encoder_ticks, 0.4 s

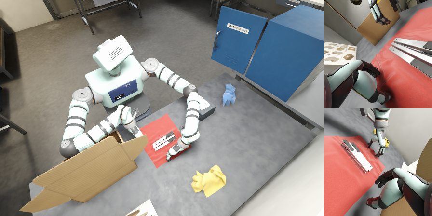R joints 93 51 -68 134 102 -116 135, 411 -64 73, -14 -1 -99, 99 7 -14, 39, tips 12 14 105, 18 65 106, 3 66 106. L joints 82 40 -61 70 129 -77 -31, 591 53 12, 0 -2 -100, 1 100 -2, 51, tips 12 -8 104, 18 -71 105, 3 -73 105. Torso joints 176. Base. Camera 884 -138 925, -54 28 -79, 54 84 -7
3104,2631,1271,3569,3211,729,3586,39,12,14,105,18,65,106,3,66,106,2984,2506,1359,2841,3511,1166,1700,51,12,-8,104,18,-71,105,3,-73,105,176,0,0,2048

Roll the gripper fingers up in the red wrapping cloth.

3104,2631,1270,3568,3210,729,3585,40,12,13,105,18,65,106,3,66,106,2980,2505,1361,2840,3511,1169,1695,51,13,-6,104,18,-70,105,3,-71,106,176,0,0,2048
